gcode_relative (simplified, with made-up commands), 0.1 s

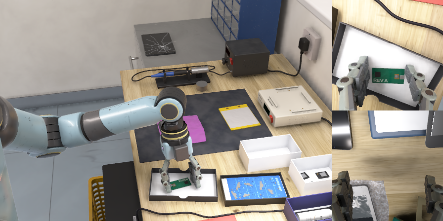R 627 -241 75, -4 0 -100, 0 -100 0, 104. L 427 391 12, 7 -18 -98, -99 -16 -4, 61. Camera 302 -328 781, 10 80 -59, 99 -15 -3

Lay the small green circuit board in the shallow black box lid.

T1 G91 G1 X0.0 Y0.1 Z0.0
T2 G91 G1 X0.0 Y0.0 Z0.0 A0.0 B0.0 C0.0 S68.3
